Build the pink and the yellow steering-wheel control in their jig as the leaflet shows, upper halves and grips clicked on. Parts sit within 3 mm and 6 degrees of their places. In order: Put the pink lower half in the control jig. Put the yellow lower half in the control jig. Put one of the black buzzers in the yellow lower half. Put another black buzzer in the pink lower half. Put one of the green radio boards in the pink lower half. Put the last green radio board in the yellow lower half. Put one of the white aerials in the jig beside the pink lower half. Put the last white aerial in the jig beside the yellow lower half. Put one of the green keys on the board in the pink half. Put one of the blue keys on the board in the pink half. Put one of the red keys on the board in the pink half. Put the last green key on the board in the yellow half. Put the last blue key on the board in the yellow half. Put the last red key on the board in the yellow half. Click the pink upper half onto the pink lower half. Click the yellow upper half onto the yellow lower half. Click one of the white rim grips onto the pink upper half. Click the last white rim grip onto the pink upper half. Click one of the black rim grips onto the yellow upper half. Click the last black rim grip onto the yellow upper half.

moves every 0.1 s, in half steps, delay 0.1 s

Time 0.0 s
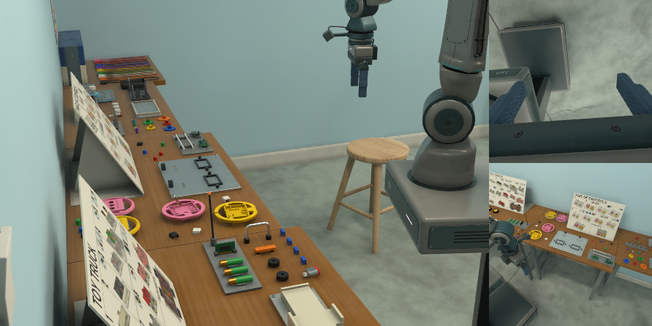C522 R578612658500600500499500600110e627515596

hold
B500500498
B501500492
B502500484
B503500474
B504500467
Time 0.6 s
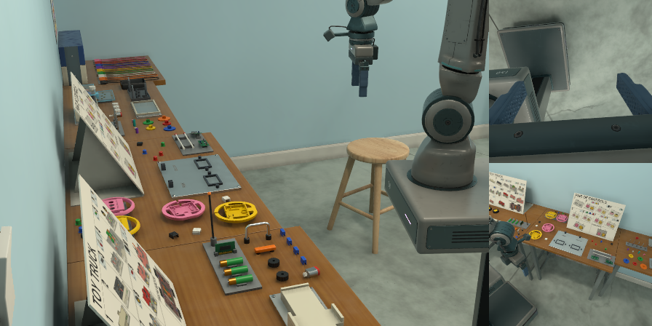C522 R579612659500600500501500600110e626515596

B505500459
R501500502 B506500453
B507500446
B508500440
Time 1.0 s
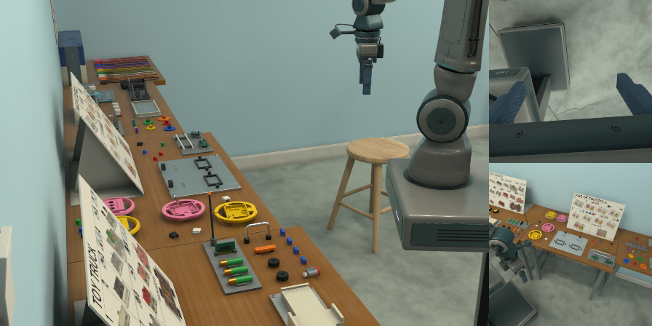C522 R584612665500600500512500599110e625515597

B509500434
B509499428
B510499423
B510499420
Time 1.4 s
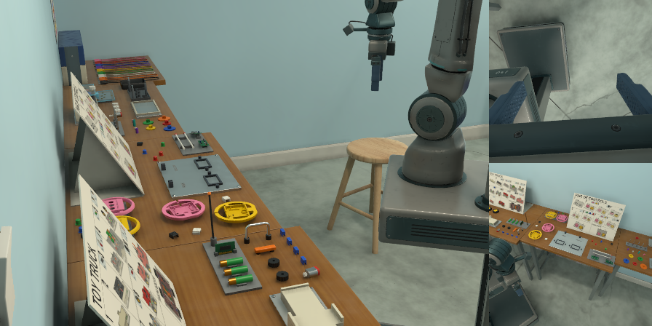C522 R595612673500600500531500595110e622515599

B511499417
B511499415
B511499413
B511499412
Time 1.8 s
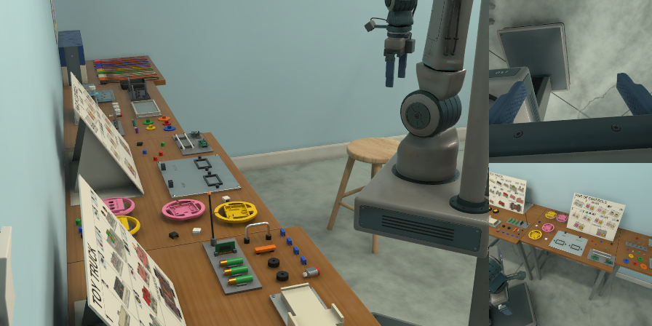C522 R611612680500600500552500585110e619515602

R502500499 B512499411
B512499412
B511499415
B510499417
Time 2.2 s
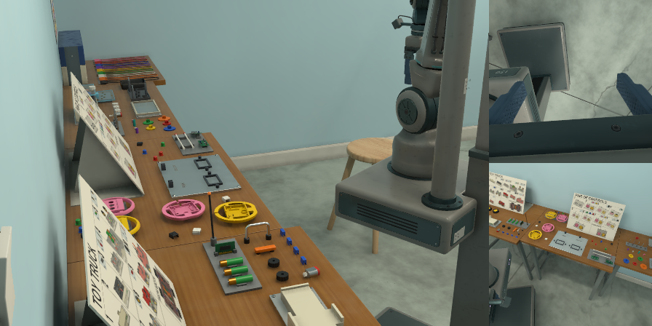C522 R629612683500600500572500569110e617515605

B510499420
B510499423
B509499429
B508499434
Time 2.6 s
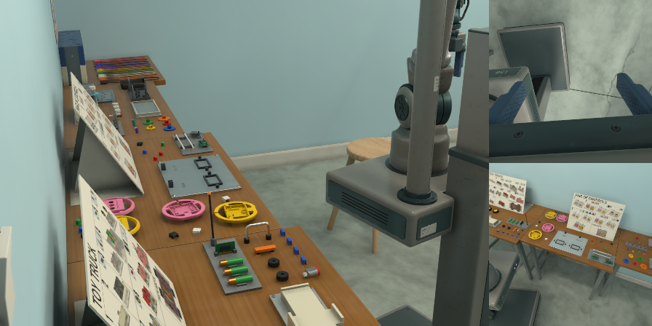C522 R646612682500600500586500551110e616515609

B508499440
B507499446
R498500501 B506499453
B505499460
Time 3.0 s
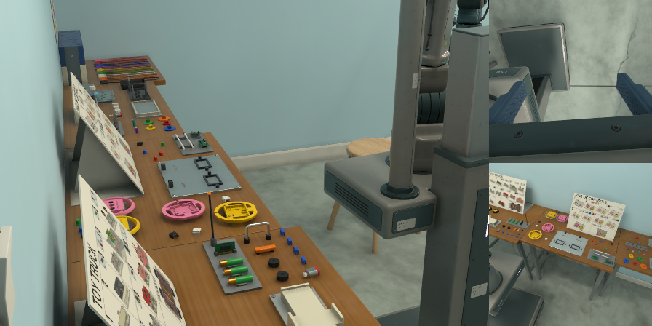C522 R658612679500600500594500534110e616515612

B504500468
B503500476
B502500483
R498500501 B501500491
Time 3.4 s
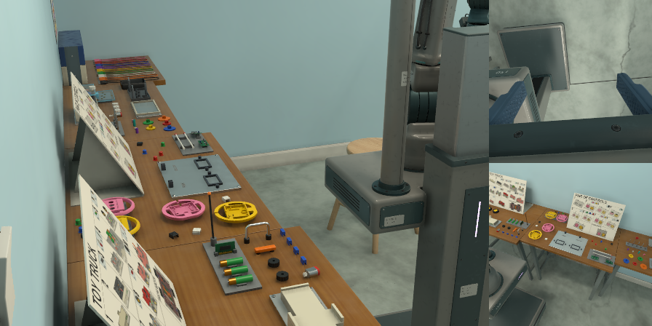C522 R665612676500600500597500525110e616515613

B501500500
B504500509
B507500520
R501500502 B510500530
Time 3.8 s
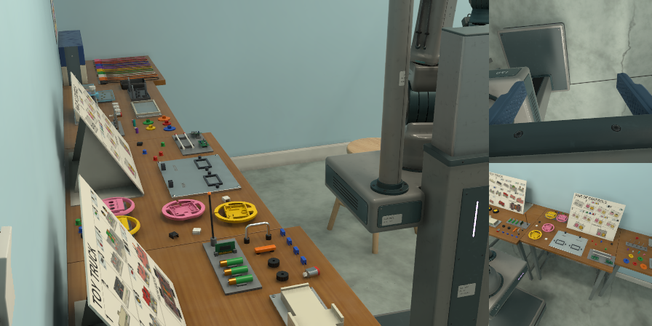C522 R665612676500600500597500524110e616515614

R501500502 B513500540
B517500548
R499500503 B520501557
R498500501 B522501564
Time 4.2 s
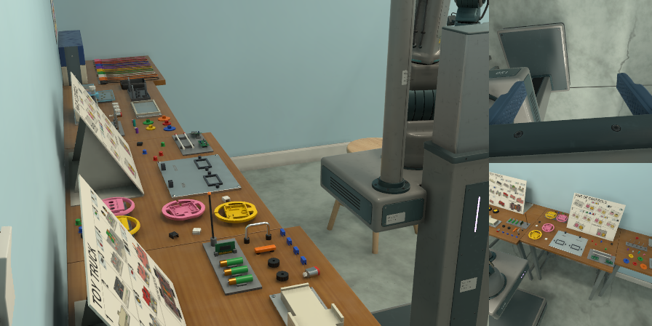C522 R656612686500600500594500534110e614515620

B524501571
B526502576
R498500501 B528502582
B529502585
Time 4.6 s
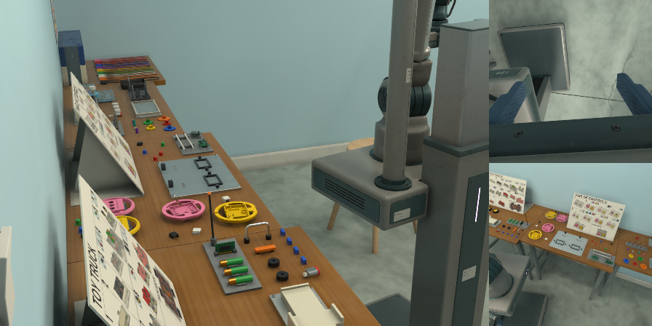C522 R637612702500600500586500551110e609515628

B530503586
B530503589
B531503588
B530503585
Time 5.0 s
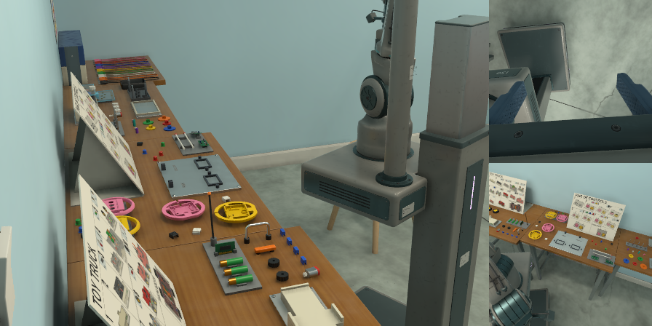C522 R609612716500600500571500570110e599515638

B530503584
B528503580
B527503574
B525502568
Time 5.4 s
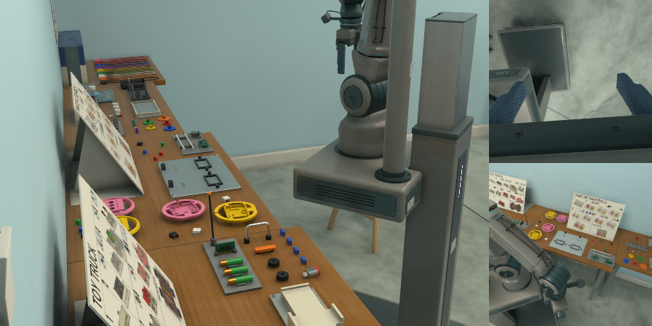C522 R578612723500600500552500586110e588515645

B523502562
B520502555
B517502548
B514501539
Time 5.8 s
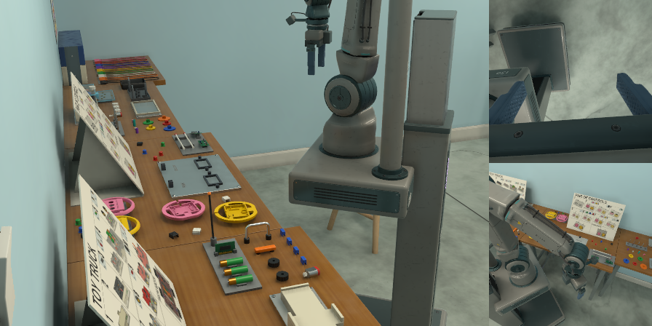C522 R554612723500600500535500594110e578515648

B511501530
B508501521
R503500501 B504501512
hold
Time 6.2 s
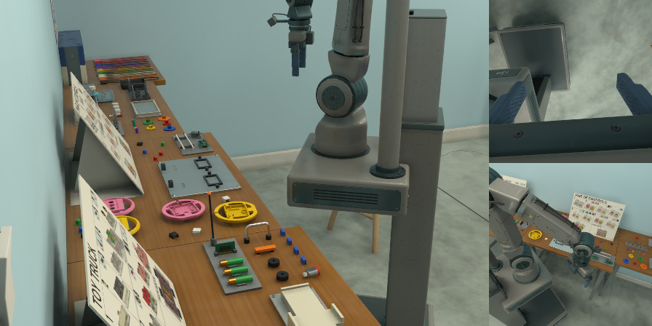C522 R541612722500600500526500597110e573515649

hold
hold
hold
R493500490500498500500 B500500500
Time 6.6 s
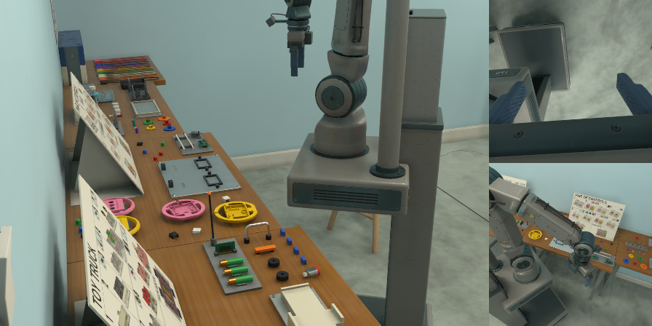C522 R541612722500600500525500597110e572515649

R483500477500496500500
R465500454500494500500
R451504434500490500500
R442510419500488500500
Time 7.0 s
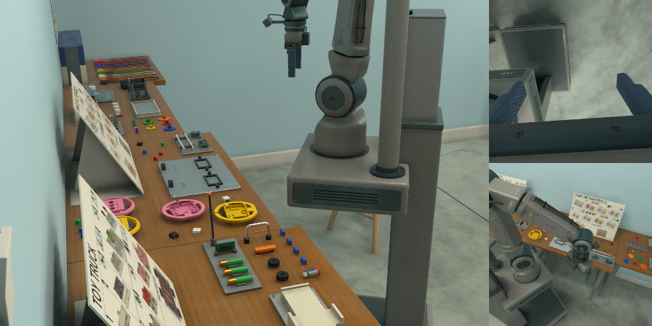C522 R537612717500600500523500597110e575515648

R437518413500486500500
R435526409498486501500
R434532407498486501500
R436536406498486501500
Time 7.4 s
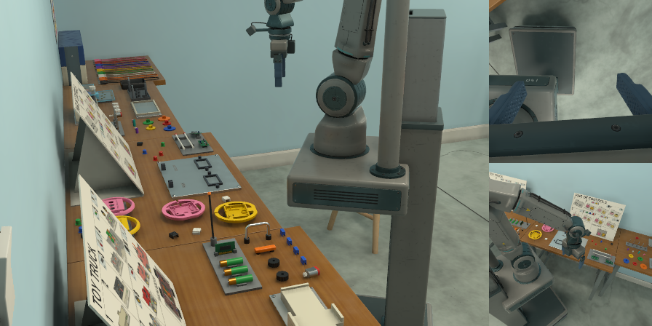C522 R524615700501600501513499599110e579516645

R436538406498486501500
R436536406498486501500
R436536406498486501500
R438538405498486501500
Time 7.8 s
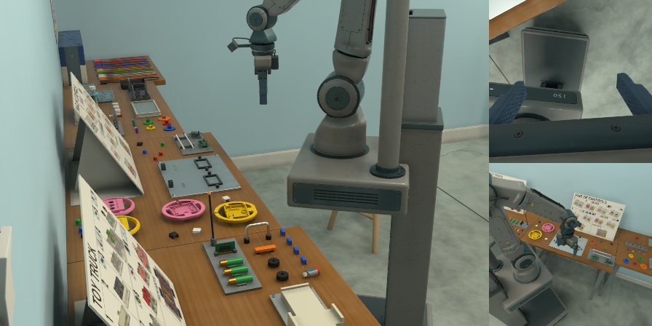C522 R511623681501600501503499600110e575515646

R440538405498486501500
R439538403498486501500
R439538403498486501500
R439538403498486501500
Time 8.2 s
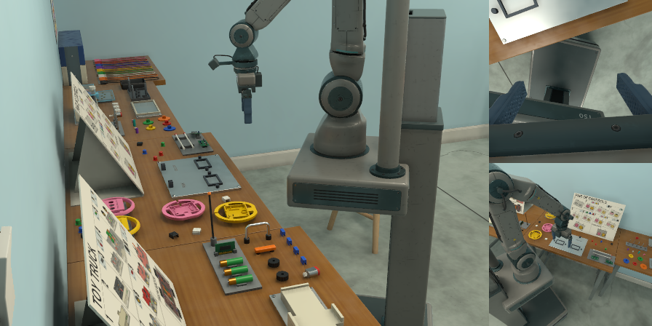C522 R498631661501600501493499600110e563515648

R441536404498486501500
R443536403498486501500
R442538401498486501500
R441538402498486501500
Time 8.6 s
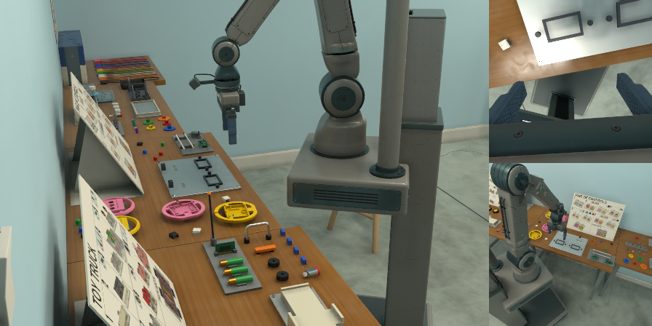C522 R486638641501600501483499599110e546516647

R442538401498486501500
R445536402498486501500
R447536401498486501500
R447538401498486501500
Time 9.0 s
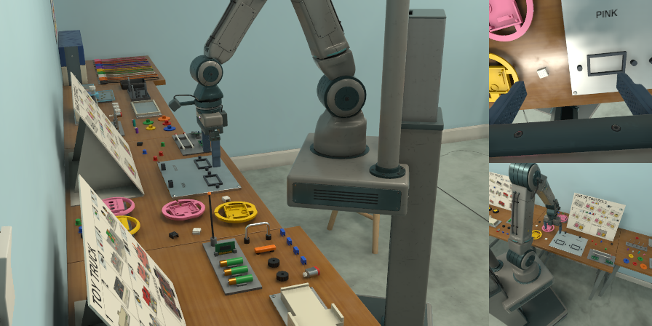C522 R474646621501600500473500596110e528522642

R448538403499486503500
R450534408499488503500
R457530418498490501500
R469522439498492501500
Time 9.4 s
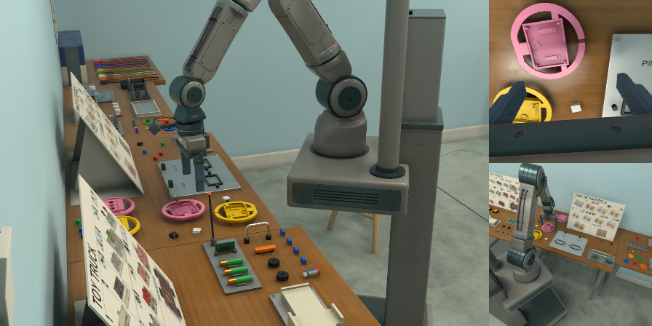C522 R463653601500600500463500593110e513530632

R480514463500494500500
R492506484
hold
hold
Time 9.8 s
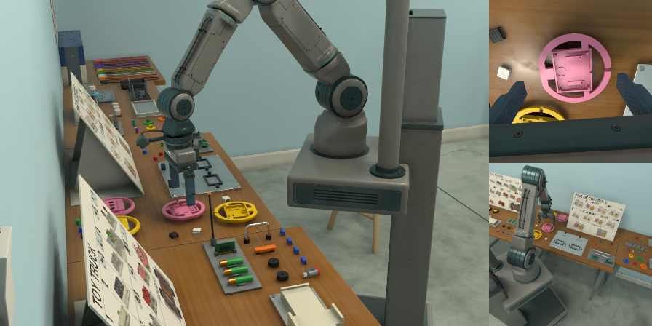C522 R458657591501600500459500591110e508536627

hold
R497508508
R495520513
R496538511
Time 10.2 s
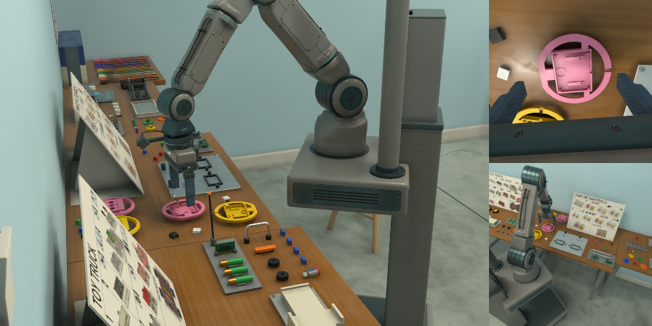C522 R458657592500600500460500591110e507536627

R500548504
R500542500
R500528500
R500512500
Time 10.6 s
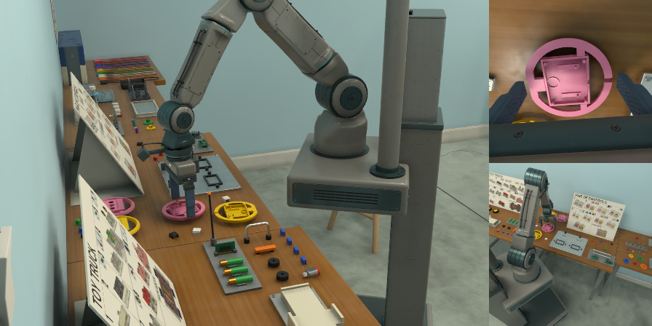C522 R457666593500600500460500591110e503540626

hold
hold
R500500500500500500486
hold
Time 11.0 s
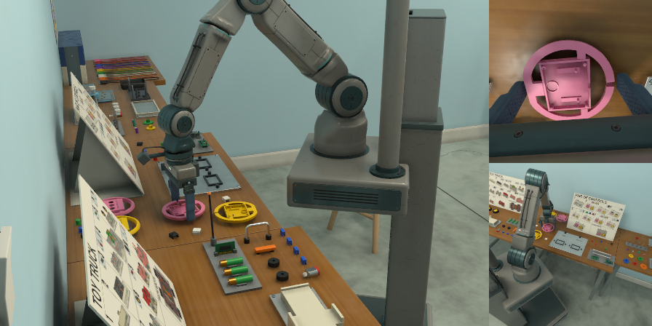C522 R457668593500600500460500591110e502541625

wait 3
R500500500500500500490
hold
hold
R500492500
R501480502
R503462505500496500500
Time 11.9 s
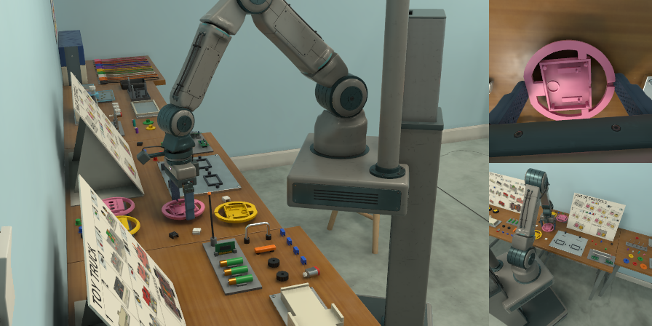C522 R457667593500600500460500591102e502540625

R507450514500488500500
R510450531498472501500
R517460550500456500500
R523476569500442500500
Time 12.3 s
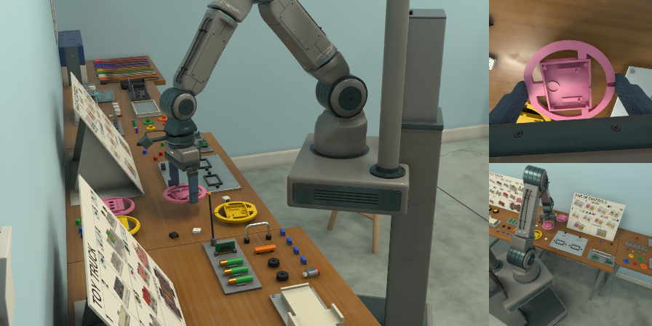C522 R459657598500600500447500585102e507535630

R528490578500432500500
R528498584500428500500
R528500584500426500500
R528500584500426500500
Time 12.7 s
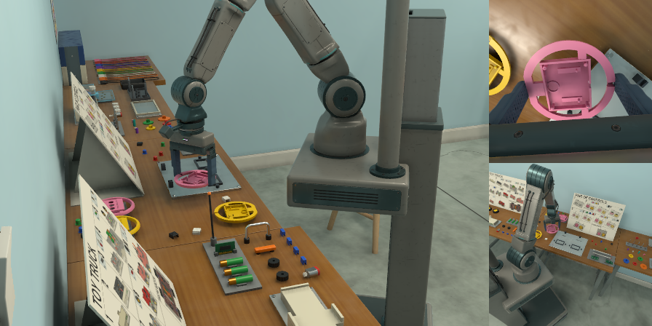C522 R465655614500600500413500550102e512530642

R528500584501426502500
R528502582501428502500
R528506578500432500500
R522518565500444500500
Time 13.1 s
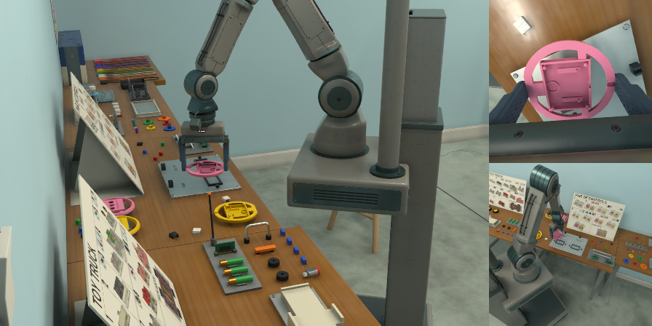C522 R471655631500600500400500499102e517527654

R516528548500458500500
R510528526502476499500
R503522512502490499500
R501512502
